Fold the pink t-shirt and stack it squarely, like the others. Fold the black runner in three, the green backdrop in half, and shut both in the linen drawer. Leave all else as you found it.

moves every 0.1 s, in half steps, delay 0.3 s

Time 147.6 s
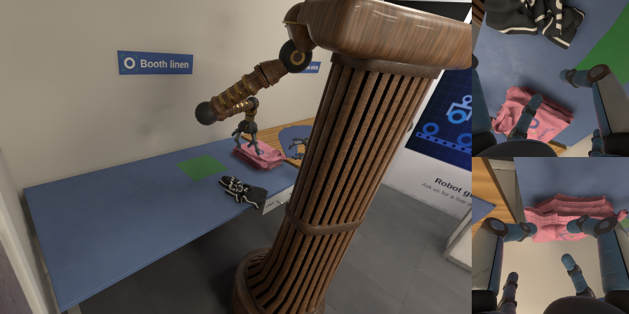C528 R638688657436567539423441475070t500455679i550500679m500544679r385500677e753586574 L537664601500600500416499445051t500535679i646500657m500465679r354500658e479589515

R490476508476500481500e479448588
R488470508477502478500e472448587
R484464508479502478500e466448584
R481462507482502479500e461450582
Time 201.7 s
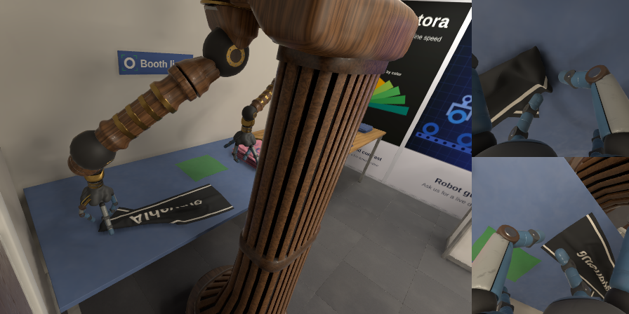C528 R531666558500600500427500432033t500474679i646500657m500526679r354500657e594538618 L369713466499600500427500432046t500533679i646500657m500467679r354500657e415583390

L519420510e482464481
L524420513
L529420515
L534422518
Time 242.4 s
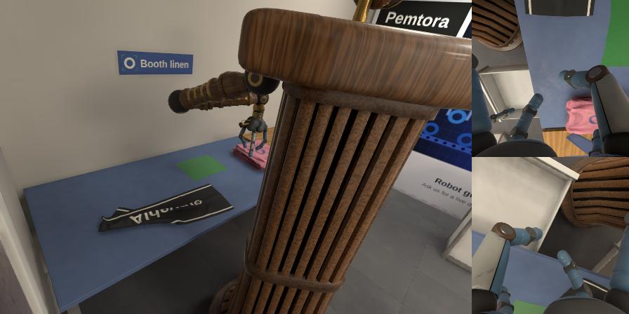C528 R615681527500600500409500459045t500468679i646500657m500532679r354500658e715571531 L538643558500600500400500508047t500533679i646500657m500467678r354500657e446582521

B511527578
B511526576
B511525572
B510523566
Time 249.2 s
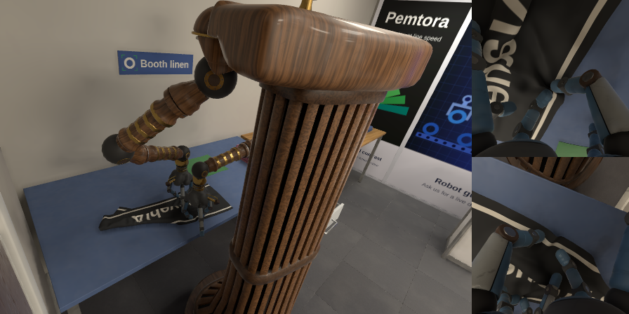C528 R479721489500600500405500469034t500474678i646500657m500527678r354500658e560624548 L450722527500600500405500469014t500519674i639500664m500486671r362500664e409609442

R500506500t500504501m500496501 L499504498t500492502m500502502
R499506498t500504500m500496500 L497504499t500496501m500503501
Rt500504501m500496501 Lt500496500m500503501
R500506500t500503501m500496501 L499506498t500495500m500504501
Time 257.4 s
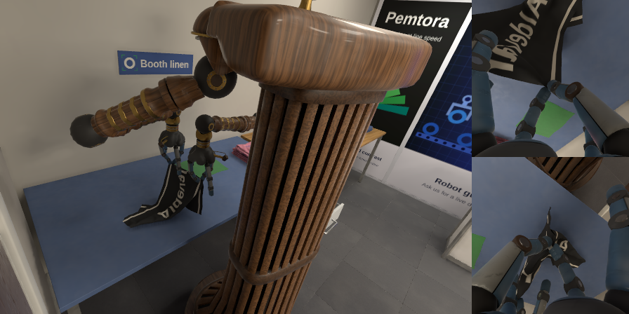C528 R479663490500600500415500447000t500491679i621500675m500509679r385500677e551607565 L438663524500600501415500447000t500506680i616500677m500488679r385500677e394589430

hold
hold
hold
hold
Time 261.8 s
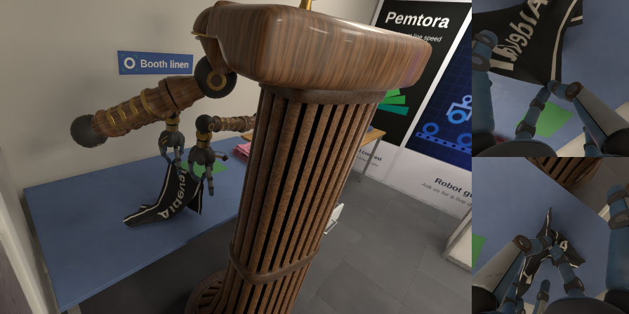C528 R480663490500600500415500447000t500491679i621500675m500509679r385500677e551607565 L438663524500600500415500447000t500506680i616500677m500488679r385500677e394589430

R504452499e498458501 L502452499e499458504
R504448499e496456501 L502448499e498456505
R502452499e496458501 L502450499e499458504
R502458499e497460499 L502456499e499460504
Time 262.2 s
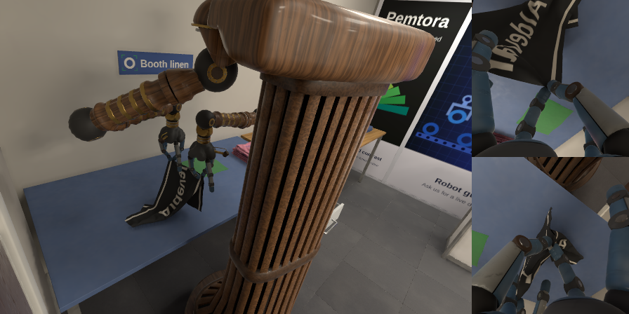C528 R480657490500600500415500447000t500491679i621500675m500509679r385500677e550600565 L438657524500600500415500447000t500506680i616500677m500488679r385500677e393582430

R504462499e500462500 L504462499e501462504
R504460499e500460500 L504462499e501462504
R504458499e498458501 L504458499e501460504
R504458499e498458501 L502458499e501460502
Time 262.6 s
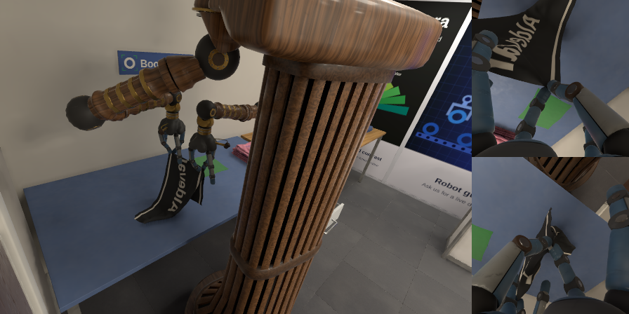C528 R479647490500600500415500447000t500491679i621500675m500509679r385500677e550591565 L437646524500600500415500447000t500506680i616500677m500488679r385500677e393573430

R504462499e500460500 L502462499e501462504
R504460499e500460500 L504460499e499460504
R502460499e500460500 L504458499e499460504
R502460499e500460500 L504460499e501462504
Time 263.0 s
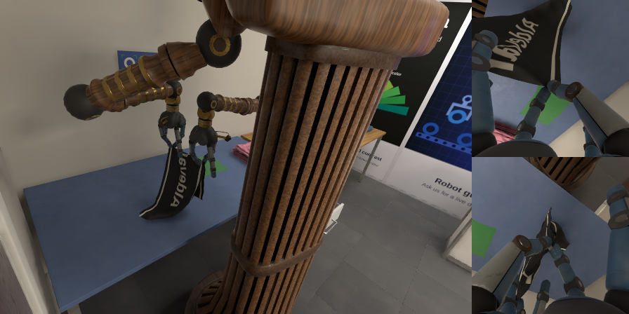C528 R480637490500600500415500447000t500491679i621500675m500509679r385500677e550580565 L437637524500600500415500447000t500506680i616500677m500488679r385500677e393562430

R504458499e498458501 L504458499e501462504
R504460501e500458500 L504458499e501460504
R504460501e500458500 L502458499e501458504
R504458499e500458500 L502460499e501458504
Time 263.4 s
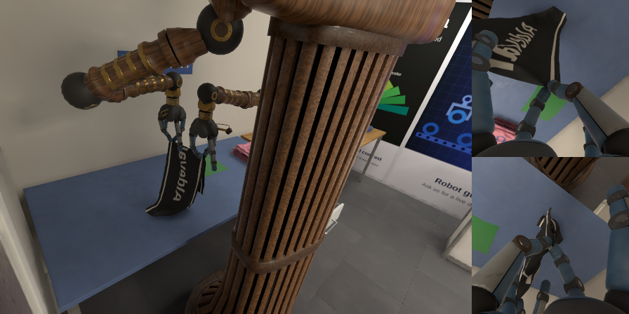C528 R479628490500600500415500447000t500491679i621500675m500509679r385500677e550571565 L438628524500600500415500447000t500506680i616500677m500488679r385500677e393553430

R504456499e498456501 L504456499e499458504
R504458499e498458501 L504458499e499460504
R504460499e498460501 L504458499e499462504
R504460499e498460501 L504460499e501462504
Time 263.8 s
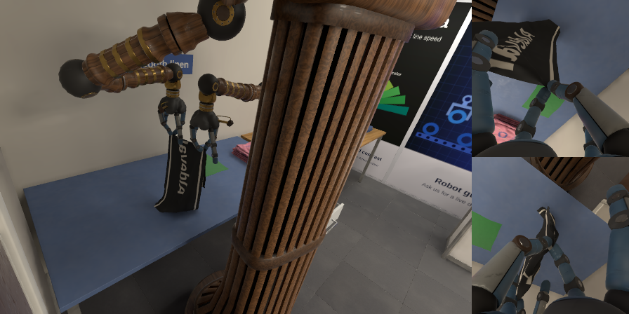C528 R480620490500600500415500447000t500491679i621500675m500509679r385500677e550565565 L437621524500600500415500447000t500506680i616500677m500488679r385500677e393546430

R502460499e500458500 L504458499e501460504
R504460499e500458500 L504460499e501460504
R504464499e500460500 L504464499e501462504
R504472501e502462499 L504472499e503466503
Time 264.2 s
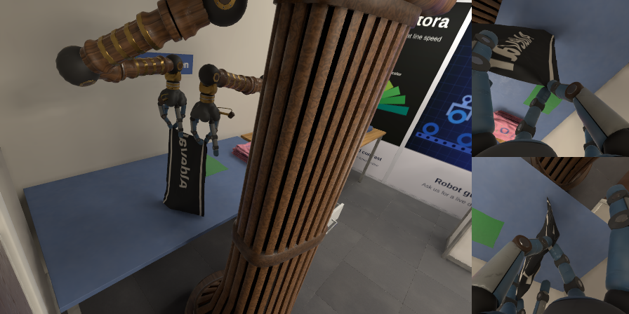C528 R480612490500600500415500447000t500491679i621500675m500509679r385500677e550556565 L438612524500600500415500447000t500506680i616500677m500488679r385500677e393538430

R504482501e502474499 L504482499e501478504
L504490501
L504496501
hold
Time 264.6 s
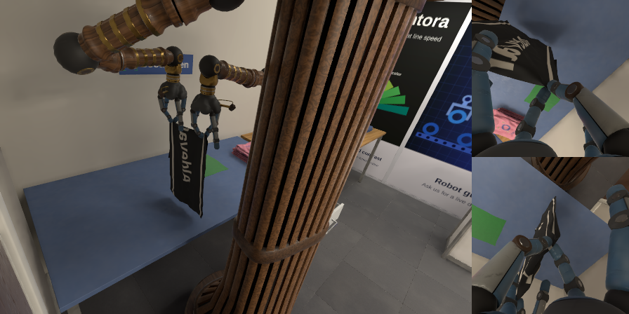C528 R480604490500600500415500447000t500491679i621500675m500509679r385500677e550547565 L437604524500600500415500447000t500506680i616500677m500488679r385500677e393529430

hold
hold
hold
hold
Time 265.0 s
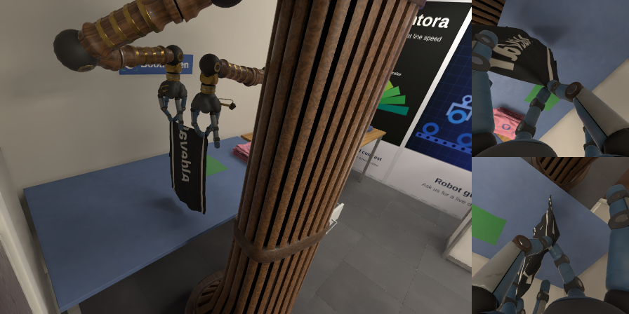C528 R480604490500600500415500447000t500491679i621500675m500509679r385500677e551546565 L438604524500600500415500447000t500506680i616500677m500488679r385500677e393528430

R504498499
hold
hold
hold
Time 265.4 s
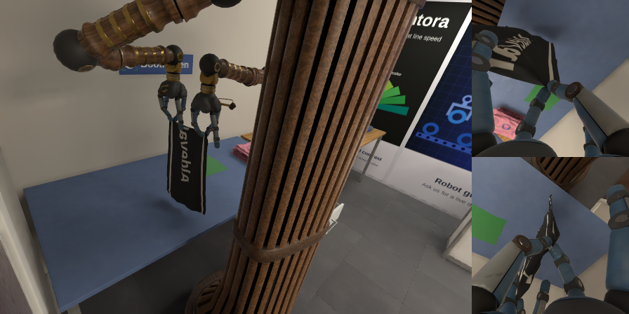C528 R480603490500600500415500447000t500491679i621500675m500509679r385500677e551546565 L438604524500600500415500447000t500506680i616500677m500488679r385500677e393528430

hold
hold
hold
hold
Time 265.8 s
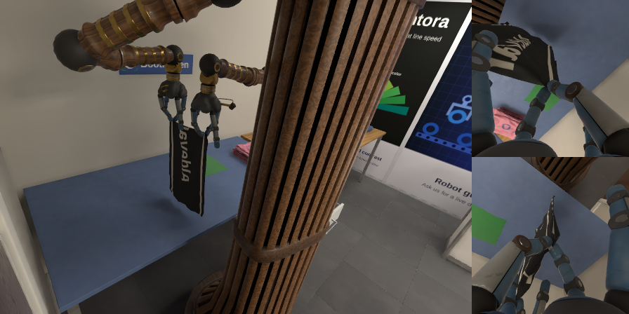C528 R480603490500600500415500447000t500491679i621500675m500509679r385500677e551546565 L438604524500600500415500447000t500506680i616500677m500488679r385500677e393528430

hold
hold
hold
hold
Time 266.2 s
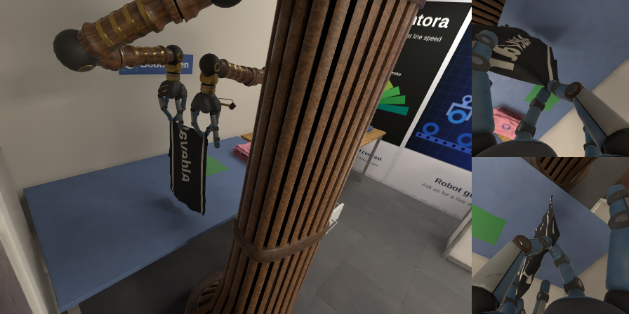C528 R480603490500600500415500447000t500491679i621500675m500509679r385500677e551546565 L438603524500600500415500447000t500506680i616500677m500488679r385500677e393528430

hold
hold
hold
hold
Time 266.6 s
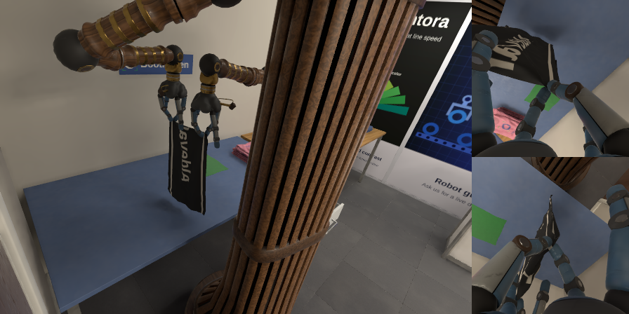C528 R480603490500600500415500447000t500491679i621500675m500509679r385500677e551546565 L438603524500600500415500447000t500506680i616500677m500488679r385500677e393528430

hold
hold
hold
hold
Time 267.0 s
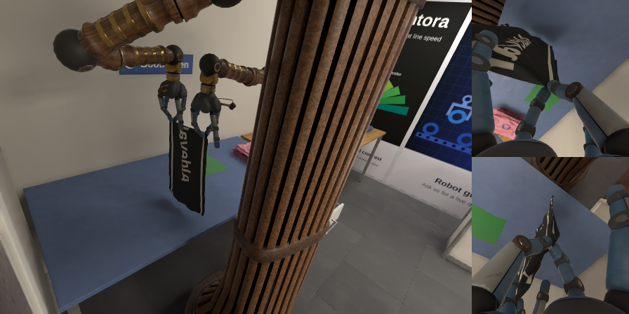C528 R480603490500600500415500447000t500491679i621500675m500509679r385500677e551546565 L438603524500600500415500447000t500506680i616500677m500488679r385500677e393528430

hold
hold
hold
hold
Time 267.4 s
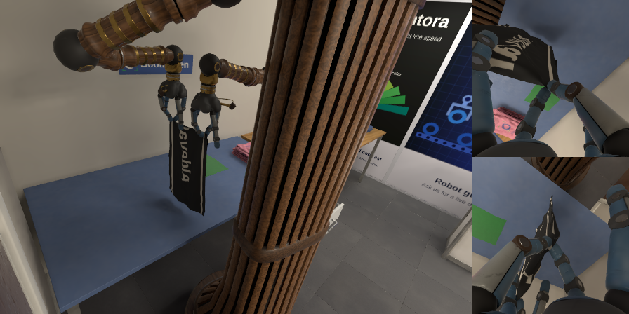C528 R480603490500600500415500447000t500491679i621500675m500509679r385500677e551546565 L438603524500600500415500447000t500506680i616500677m500488679r385500677e393528430

hold
hold
hold
hold
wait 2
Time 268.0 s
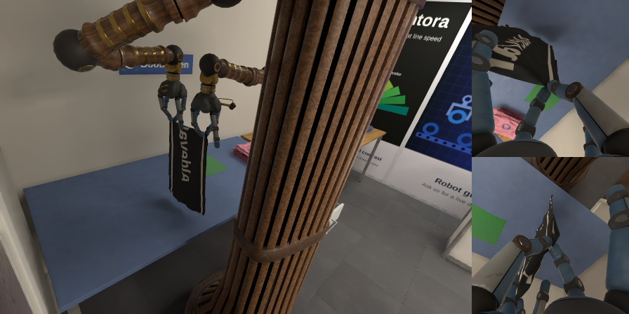C528 R480603490500600500415500447000t500491679i621500675m500509679r385500677e551546565 L438603524500600500415500447000t500506680i616500677m500487679r385500677e393528430

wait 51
R506498504500496500500 L504498499500498500500
R510498511500494500500 L502496499500494500500
R515498518500490500500 L503496501500488500500
R519496523503484501500 L503496501501484502500
R521494529503482501500 L505496502501482502500
R523496534502480499500 L506496504503480501500
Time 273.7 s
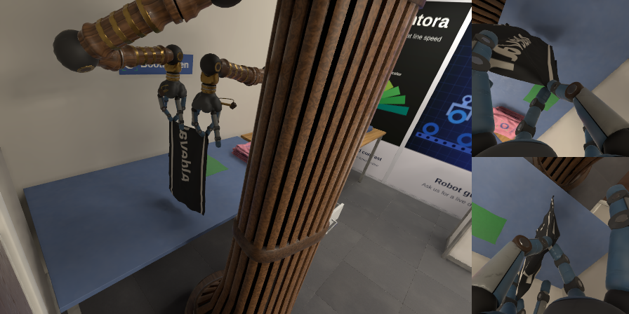C528 R481603492500600500417500444000t500491679i621500675m500509679r385500677e551546566 L437603524500600500417500444000t500506680i616500677m500487679r385500677e393529430

R522496537502478499500 L506496504503480501500
R522496537502478499500 L505496502501480502500
R522496537503480501500 L508496504501480502500
R522496539503480501500 L508496506503478501500
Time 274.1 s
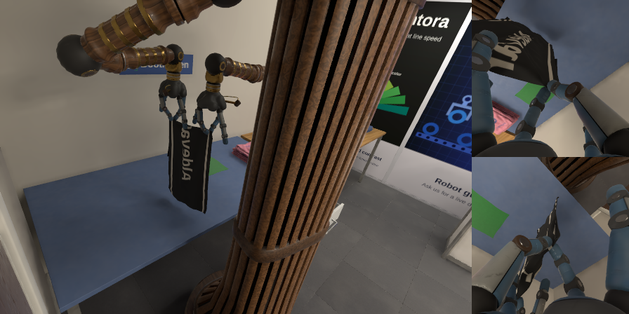C528 R484603499499600502426501433000t500491679i621500675m500509679r385500677e556542572 L437603525499600502426501433000t500506680i616500677m501488679r385500677e395531429

R523496541502480499500 L508496506503478501500
R522498539500478500500 L510496505501480502500
R521498539500478500500 L510496505501480502500
R521496541502480499500e529464532 L511498507503480501500
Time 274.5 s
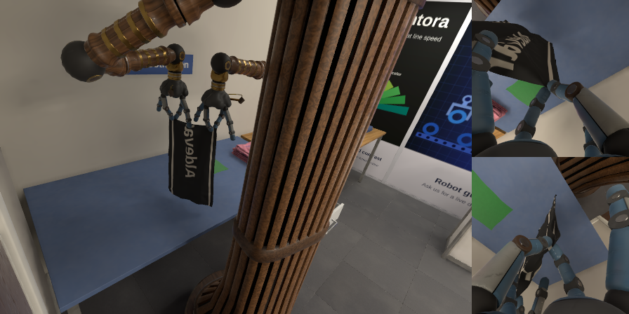C528 R488602508498600503438501422000t500491679i621500675m499509678r385500677e562537579 L438602526498600503438501421000t500506680i616500677m501488679r385500677e397535429

R522498543503480501500e528462530 L511498507503478501500
R521498541503478501500 L510498505503478501500
R521498541502480499500 L511498507503480501500
R520498544504480499500 L513498506503480501500
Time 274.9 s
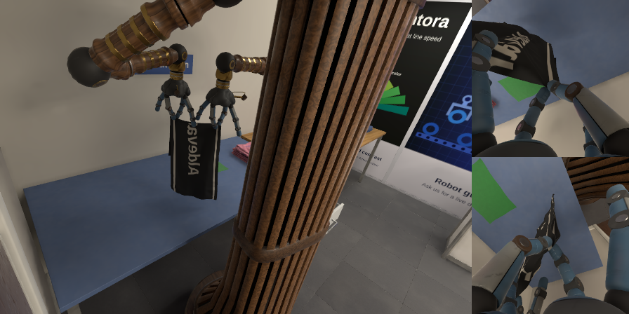C528 R492602517497600503451502413000t500491679i621500675m499509678r385500677e568530585 L440602528497600503451502413000t500506680i616500677m501488679r385500677e400538430

R520498544504480501500 L515498507504480501500
R523498545504480501500 L516498509504480501500
R521498546504480501500 L519498510504482501500
R519500546504482499500 L521498512504482501500
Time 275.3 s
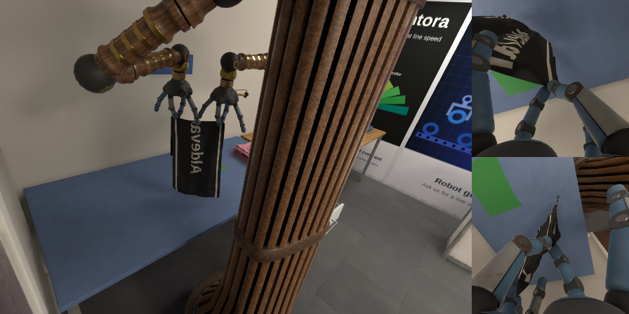C528 R496602527497600505466504406000t500491679i621500675m499509678r385500677e575523591 L442602530496600505466503406000t500506680i616500677m501488679r385500677e403543431

R519500546504482499500 L523498511504480501500
R519498548506480500500 L522498513506480500500
R519498548506480500500 L524498515506480500500
R520498550504480499500 L526498514504480501500
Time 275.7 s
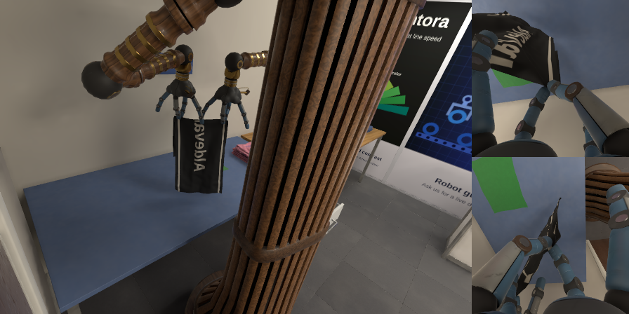C528 R500602538496600508482507402000t500491679i621500675m498509678r385500677e583514596 L445602533495600508482507402000t500506680i616500677m502488679r385500677e408548433

R518498549504480499500 L529500515504480501500
R518498551504482501500 L528500518504480501500
R518498551504482501500m502457462 L529498517504482499500
R519498553504480501500 L531498516506482500500
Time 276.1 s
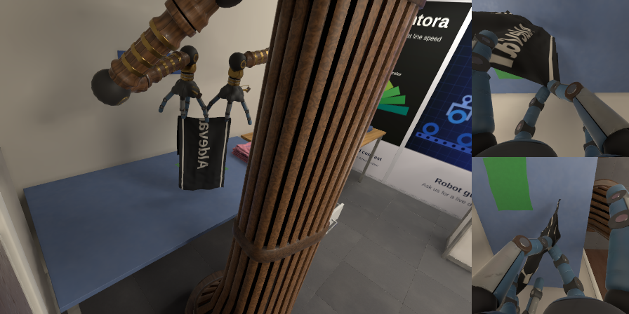C528 R504602550495599511498511401000t500491679i621500675m498509678r385500677e590506600 L450602536494599511498510401000t500506680i616500677m502488679r385500677e413553436

R516498552504480501500 L531498516506480500500
R516498550504480501500 L532498518504480501500
R515498548504482501500 L529500517504482501500e521512529
R513500542504486499500 L526500514504486501500
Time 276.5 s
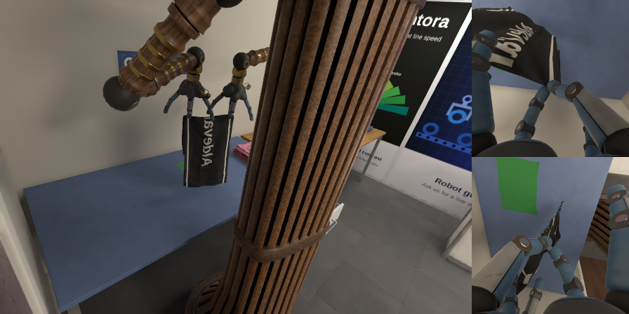C528 R507602560493599513511514402000t500491679i621500675m498509678r385500677e596501601 L456602540493599513511514401000t500506680i616500677m502488679r385500677e417557439

R509498531504490499500 L519498510504490501500
R505498520503492501500 L513498506502492499500
R503498509 L506498500
L503500497
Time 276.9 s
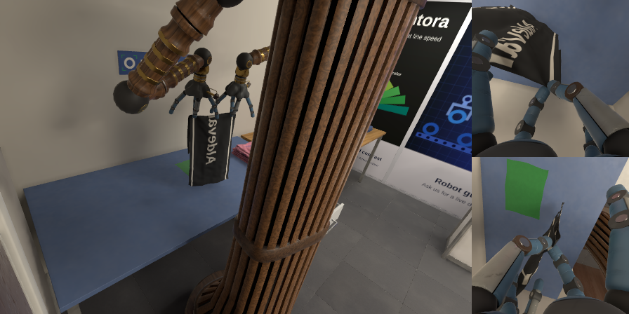C528 R510602571492599515524516404000t500491679i621500675m497509678r385500677e602493603 L462602545491599515524517404000t500506680i616500677m503488679r385500677e423561444

hold
hold
hold
hold
R499498496
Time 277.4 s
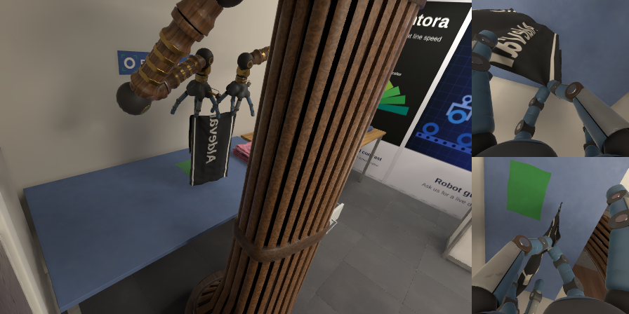C528 R510602573491598515526517405000t500491679i621500675m497509678r385500677e603492603 L463602545491599515525517405000t500506680i616500677m503488679r385500677e424562445

hold
hold
hold
R501498496
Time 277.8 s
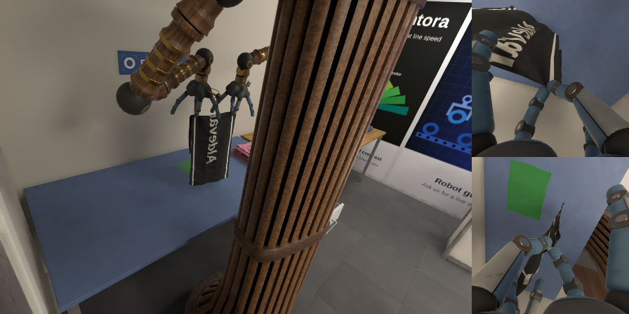C528 R510602573491598515525517405000t500491679i621500675m497509678r385500677e603492603 L463602545491599515525517405000t500506680i616500677m503488679r385500677e424562445

B497499501
B490496503
B482492506
B473488509
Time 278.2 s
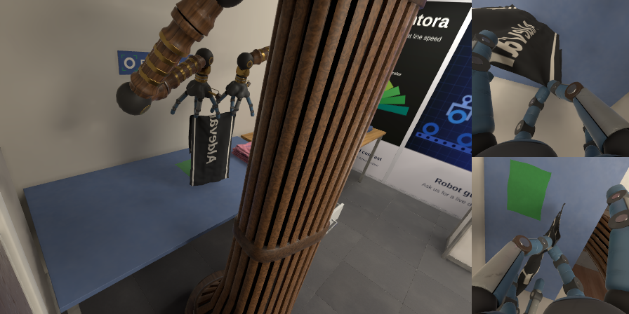C528 R509602572491598515526517405000t500491679i621500675m497509678r385500677e603492603 L463602545491599515525516405000t500506680i616500677m503488679r385500677e424562445

R510496492 B465485511
B458482513
B452479515
B446477517
